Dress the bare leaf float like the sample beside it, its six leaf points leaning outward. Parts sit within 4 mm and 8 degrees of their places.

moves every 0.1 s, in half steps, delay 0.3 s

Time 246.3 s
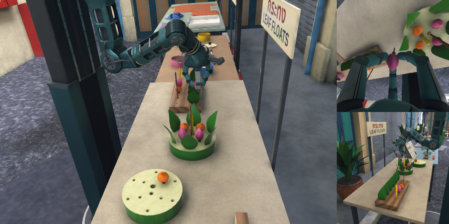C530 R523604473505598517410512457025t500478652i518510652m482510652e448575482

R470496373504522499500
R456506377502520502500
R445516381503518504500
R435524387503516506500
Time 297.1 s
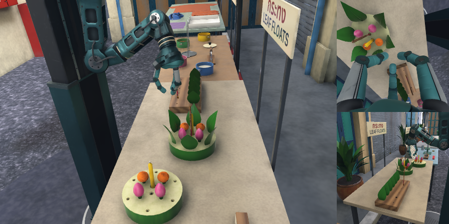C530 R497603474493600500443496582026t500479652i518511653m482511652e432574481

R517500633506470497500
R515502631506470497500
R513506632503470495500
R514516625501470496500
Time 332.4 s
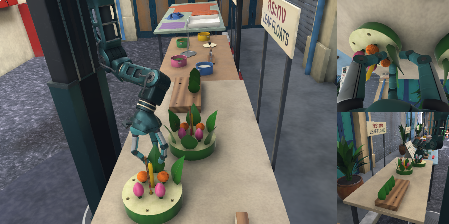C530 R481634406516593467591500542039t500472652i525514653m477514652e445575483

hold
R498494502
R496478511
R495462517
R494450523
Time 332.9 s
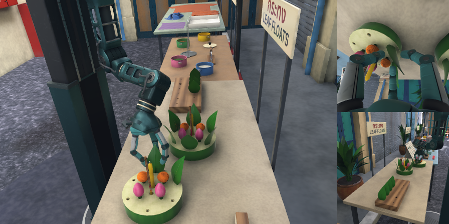C530 R481634406516593467591500542043t500470652i526515652m474515653e445575483

R492446526
R495444529
R502446538502494500500
R521450557505484495500
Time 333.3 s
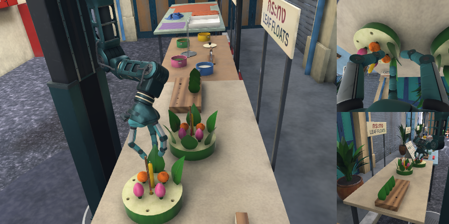C530 R479626410516593467591500542043t500470652i526515652m474515653e442575486

R538452575509474491500
R551454591512466488500
R556458600514462486500
R559466606516460485500
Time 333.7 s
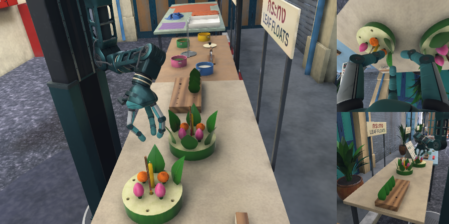C530 R482614420520593470587497549043t500470652i526515652m474515653e437574490

R562476608516460485500
R560486610516462487500
R556496613515464490500
R553506617515464490500
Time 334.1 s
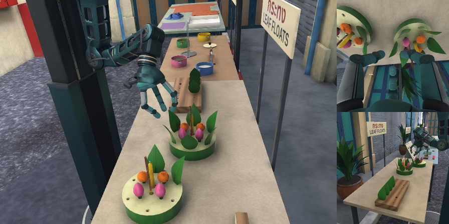C530 R492607439533593484573485567043t500470652i526515652m474515653e431574490

R547516620515466490500
R540522621513468492500
R534526622511472494500
R530528623512474496500
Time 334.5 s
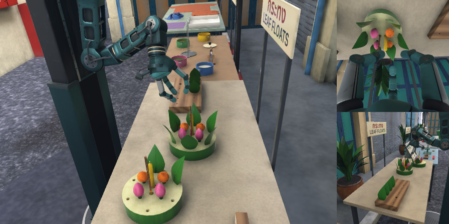C530 R505606467543590506548472583043t500470652i526515652m474515653e428573484

R526530623512476498500
R522530626512478498500
R522528626510480498500
R522526626508482501500
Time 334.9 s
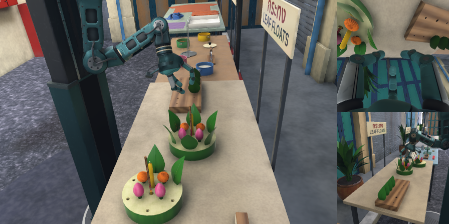C530 R511611493543588521530465589043t500470652i526515652m474515653e432574479

R522526624506484501500
R521530618504486501500
R518532600502488502500
R515530570500492502500
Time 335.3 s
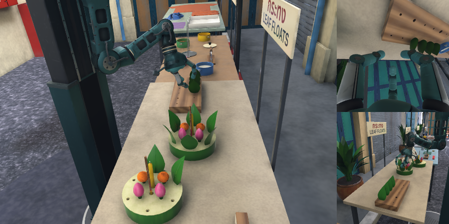C530 R514616516540587530519460590043t500470652i526515652m474515653e441575480

R512526539500496502500
R506514515
hold
hold
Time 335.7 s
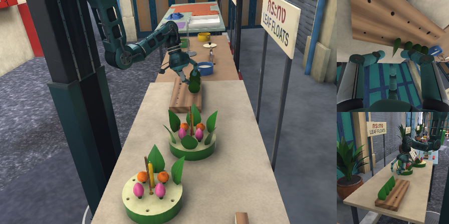C530 R518623538536587534512459591043t500470652i526515652m474515653e452574490

hold
R510522511502498500500t500503500i497498500m504498500
R518542522t500504500i496498500m505497500
R522548525t500504500
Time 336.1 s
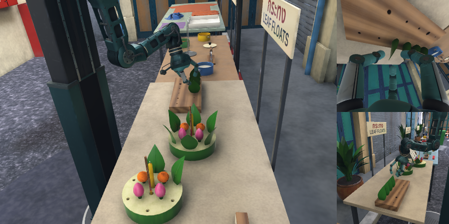C530 R518624539536587535512459591043t500470652i526515652m474515653e452574490

R520544523t500504500i496498500m505497499
R515536518t500504500i496498500m505497499
R510526513t500504500i496498500m505497500
R505514507t500504500i496498500
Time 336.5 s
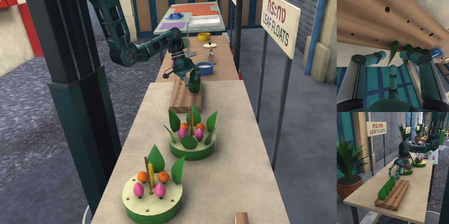C530 R521631543535586536511458590035t500473652i523513652m478513653e455574493

Rt500504500i496498500m504498500
Rt500504500i496498500m504497500
Rt500504500i496498500m504497500
Rt500504500i496498500m504498500
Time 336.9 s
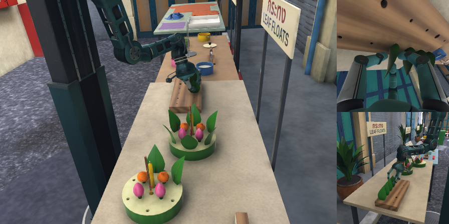C530 R524637546535587536511458590025t500478652i519511652m483510652e458573496

Rt500504500i496498500m504497500
Rt500504500i496498500m505497500
Rt500504500i496498500
Rt500501500i499500500m501499499
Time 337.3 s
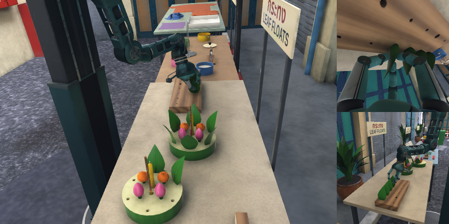C530 R524637546535586536511458590015t500483652i514508652m488507653e458573496

Rt500503498i496498497m505497496
R500498500t500507496i492495495m509495494
R500482500t500509495i490494493m511494493
R500464500i492495496m509494495
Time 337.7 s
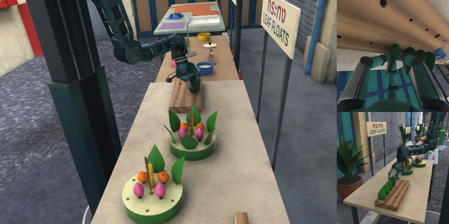C530 R524637546535586536511458590010t500485653i512507653m490506653e458573496

R500454498t500509496i494496497
R500452490i495497498m507495496
R501454465498506500500m507495496
R502458437496510499500
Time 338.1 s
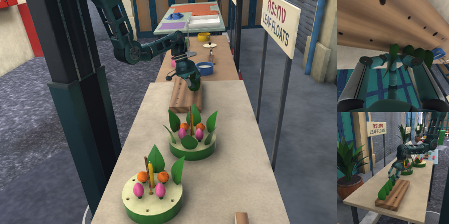C530 R524633546535586536511458590005t500486652i508505650m493504651e458573495

R503458406497514496500i496496497m507495496
R506458386499518496500i496496497m506494496
R507458377499518494500t500510495i496496497m506494496
R509458377499518492500i496496498m506494496
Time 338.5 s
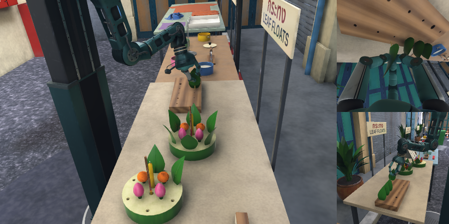C530 R524623539537587533514460590005t500486652i508505651m493504651e456574493

R509458379501518492500i497496498m506494496
R509460379500520490500i497496498m506493496
R509460377500520490500i497495497m506493496
R507462375501520492500i497495497m505493496
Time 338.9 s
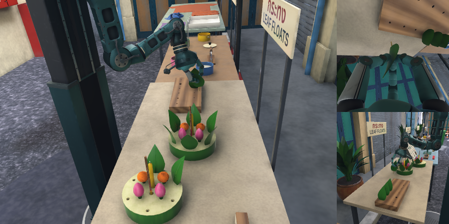C530 R526613510545585527525459588005t500486652i508505651m493504651e446575483

R502464374499520492500i497495498m505493496
R496466375497522492500i497495498m505493496
R490466374497522494500i497495498m505493496
R486468375497522496500i497495498m505493496
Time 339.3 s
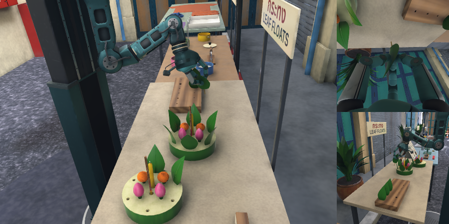C530 R528605488553582523533456583004t500486652i508505650m493504651e442575483

R478472376498522500500t500510495i498495498m505493496
R470474375496522501500i498495498m505492496
R462474376496522503500i498495498m505492496
R456476379496522503500i498495498m504492496
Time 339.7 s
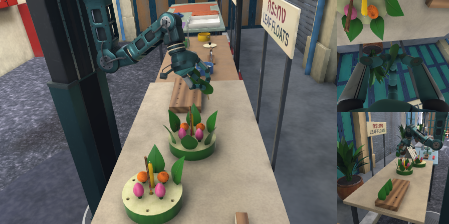C530 R526598461559580514543455578005t500486652i508505651m493504651e444575483

R451478382497522505500i498495498m504492496
R445478383497522505500i499495498m504492496
R441478384495522505500i499495498m504492496
R435482387493520507500i499495498m504492496
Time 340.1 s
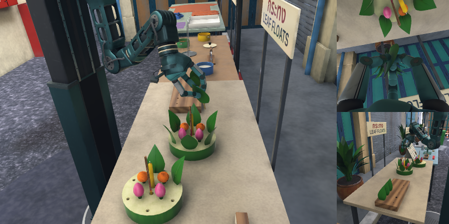C530 R517592432559581502557457570004t500486652i508505651m493504651e452574477

R432486391493518507500i499495499m504492497
R426488394493518507500t500511495i499495499m504492497
R421494397491518509500i499495499m504492497
R418502402491516509500t500510495i499495499m504492496
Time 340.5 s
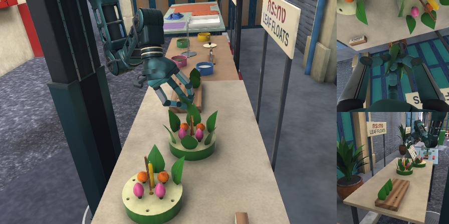C530 R504588407555583491568461562005t500486652i508505650m493504651e455573466

R413516409491516509500i499495499m504492496
R410530419496516511500i499495499m504492496
R411548439500514510500i499494498m504492496
R417566461503512508500i499494498m504492496
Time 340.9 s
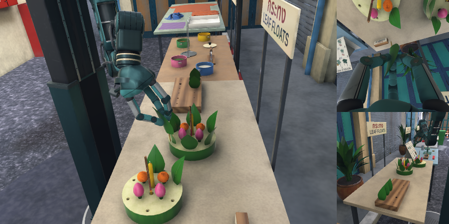C530 R487588385549585481577468555005t500486652i509505651m493504652e454570456

R423588488511514502500i499494498m504492496
R433602509514514502500i500495498m504492496
R451604520514510500500i500495498m504492496
R469596523512508498500i499495499m504492497
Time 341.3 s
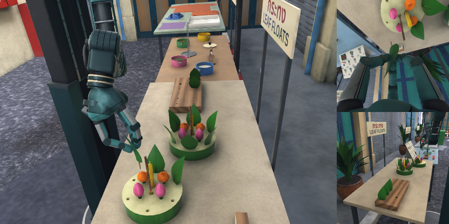C530 R469599373542588477584472547004t500486652i508505651m493504651e449570455

R484572517508506499500i499494499m504492496
R493546509i499494499m504492496
R499522504i499494498m504492496
Ri499494498m504492496
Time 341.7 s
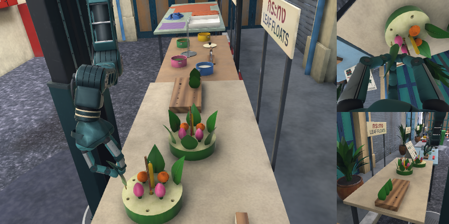C530 R460618377542589483586467539005t500486652i509505651m493504651e446571458

Ri499494498m504492496
Ri500495499m504492497
Ri500495499m504492497
R500504498504500499500i499495499m504492497
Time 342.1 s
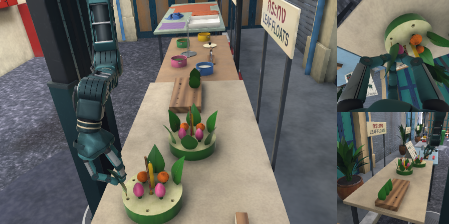C530 R459624378541590484587467537004t500486652i508505651m493504651e446572459

R500510498506498497500i499494499m504492496
R498514498506498497500i499494499m504492496
R498516500502500500500i499494498m504492496
R500518500i499494498m504492496
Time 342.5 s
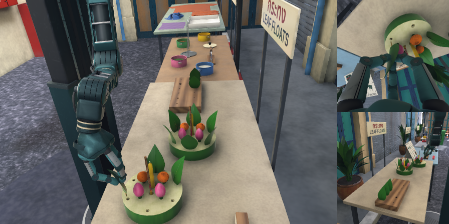C530 R459625378542590485586466537005t500486652i509505651m493504652e446572459

R502520502i499494498m504492496
R502522502i499494498m504492496
R502524502i500494498m504492496
R502524502i500494498m504492496
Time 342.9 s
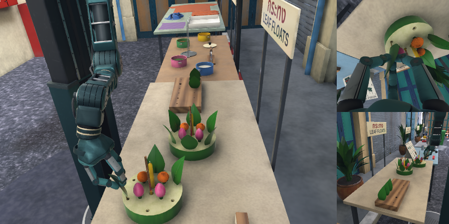C530 R458628378542590487586465537004t500486652i508505651m493504651e446571458

R500520500i499494498m504492496
R500512500i499494499m504492497
Ri499494499m504492497
Ri499494499m504492497
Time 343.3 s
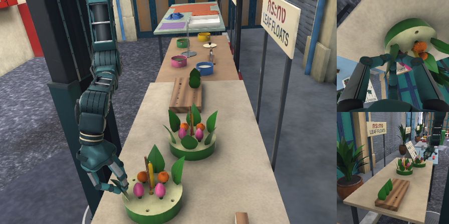C530 R459633378542590487586465537004t500486652i509505651m493504651e446571458

Ri499494498m504492496
Rt500508496i499496499m503494497
Rt500503499i500499500m501498499
Rt500499500i501500500m499500500
Rt500499500i501501500m499501500
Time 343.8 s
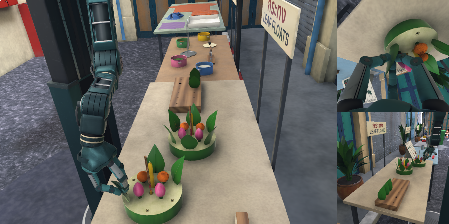C530 R459634378542590487586465537004t500486652i508505651m493504652e446571458

Rt500499499i502501500m498501500
Rt500498499i503502500m498501500
Rt500495499i507504500m493504500
Rt500488500i511506501m487507500
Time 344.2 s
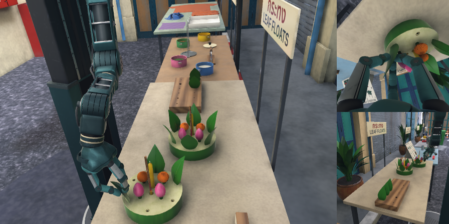C530 R459634378542590487586465537007t500484653i509505651m492505652e446571458

Rt500486501i514508501m484509501
Rt500491501
hold
hold
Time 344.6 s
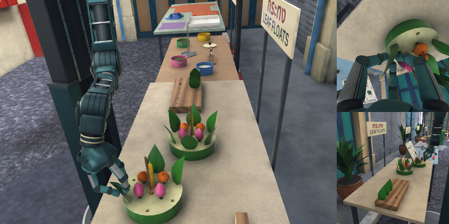C530 R459634378542590487586465537020t500479652i515509651m486508652e446571458

R498496500
R490482502
R481466505
R473454506
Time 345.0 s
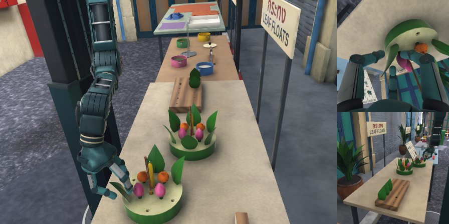C530 R459634378542590487586465537043t500469653i525515652m474515653e446571458

R471448507
R475446506
R486446504498498500500
R518442501494492501500
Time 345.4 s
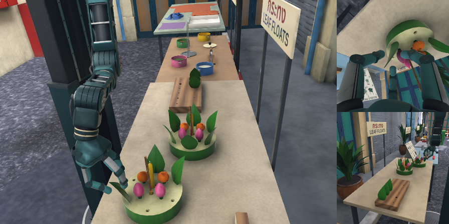C530 R455628378542590487586465537043t500469653i526515652m474515653e445571459

R551438500490486504500
R582432507488482504500
R600432518486480502500
R607436534488478502500
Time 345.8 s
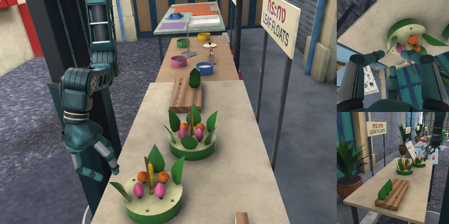C530 R455614379542589485585467541043t500469653i526515652m474515653e445572459

R607444548490476502500
R603452565492474501500
R597462578496474501500
R589472589498476500500
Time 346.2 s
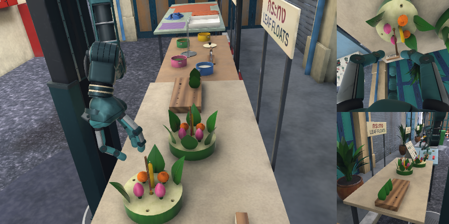C530 R473602383542589483580473554043t500469653i526515652m474515653e449572462

R584484596502476500500
R579492603504474499500
R572500606506474499500
R566506611508476497500
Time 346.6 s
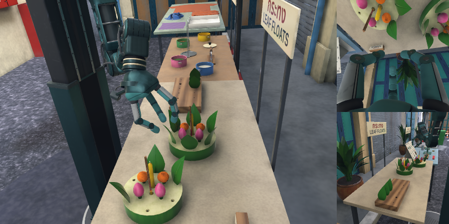C530 R493593399543589487569477569043t500469653i526515652m474515653e453573468

R563510614508476497500
R557514615508476499500
R553518617508478499500
R547520620510478498500
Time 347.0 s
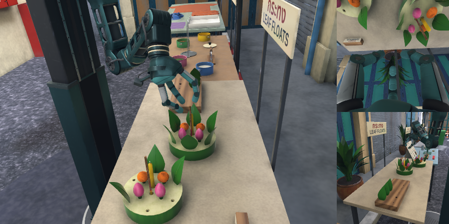C530 R509593423545589497556475579043t500469653i526515652m474515653e453574475

R542522621510478496500
R534524622510480496500
R528526625508482497500
R522528626508482499500
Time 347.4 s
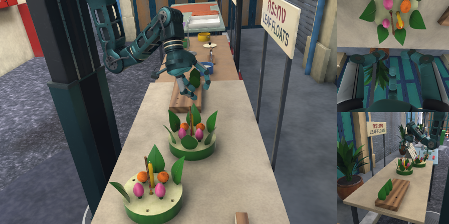C530 R520596448545589509542470586043t500469653i526515652m474515653e450575480

R516530627508482499500
R512530628510484498500
R506532627510486498500
R502534627508488499500
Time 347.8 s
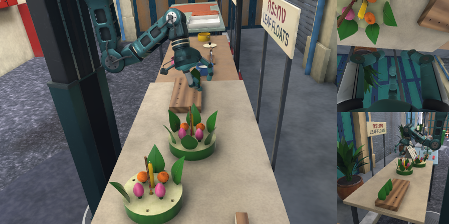C530 R525601475544588519530466589043t500469653i526515652m474515653e447575483

R498536628506488501500
R492536627506490501500
R488536626507490503500
R486536626505492503500
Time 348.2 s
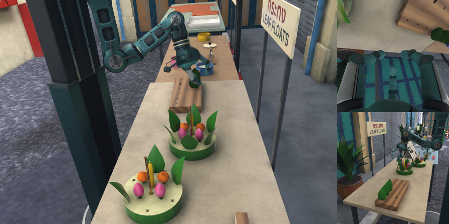C530 R526607502543586528520461590043t500469653i526515652m474515653e447575483

R484536626503492504500
R483534620503492504500
R485534608503494504500
R492532578503496504500
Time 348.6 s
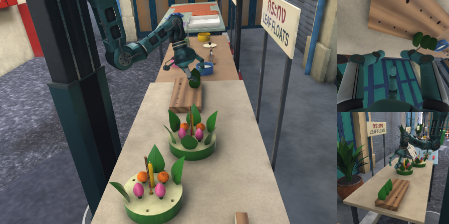C530 R523615529539586533515459590043t500469653i526515652m474515653e452574488

R499528547
R501516520
R501504506
hold
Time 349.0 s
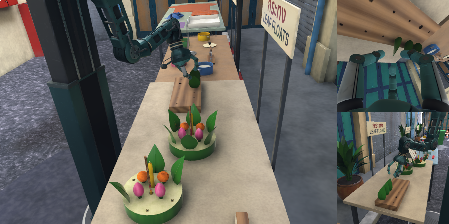C530 R520622551536587535512459590043t500470653i526515652m474515653e458573498

hold
R510522511498498500500t500503500i498499501m503498500
R519544519t500506500i496498501m505497500
R522550525i496498500
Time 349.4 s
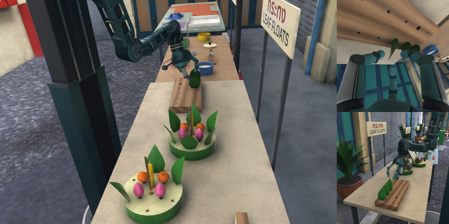C530 R520624554536586536511458590043t500470653i526515652m474515653e459572499

R520544523t500506500i495497500m505497500
R515534518t500506500i495497500m505497500
R510526513t500505500i495497500m505497500
R507514507t500506500i495497500m505497500
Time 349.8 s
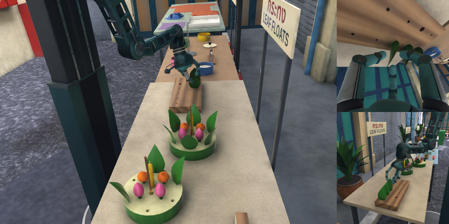C530 R524632558535587535511459591034t500475653i522513653m478513653e463570504

R502504502t500506500i495497500m505497500
Rt500505500i495497500m505497500
Rt500506500i495497500m505497500
Rt500506500i494497500m505497500
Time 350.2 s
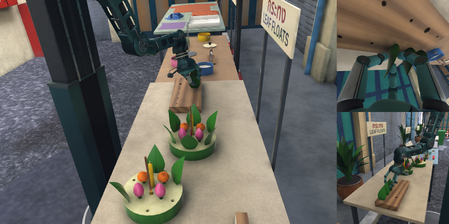C530 R526637560535587535511459591023t500481653i518510653m483510653e465569506

Rt500501499i497498499m506497499
R500498500t500503498i495497497m505497497
R500482500t500507496i491495494m509495494
R500464500t500511494i489494493m510494493
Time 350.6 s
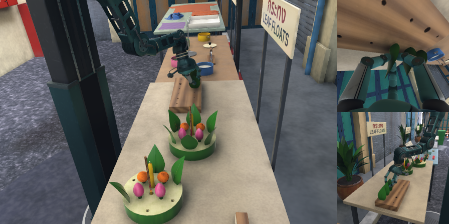C530 R526637560535587535511459591012t500487653i513507654m488507654e465569506

R501456496i491495495m508495495
R504458487t500510495i493496496m507496496
R512466462501500504500
R522474432503500506500i494495496m506495496
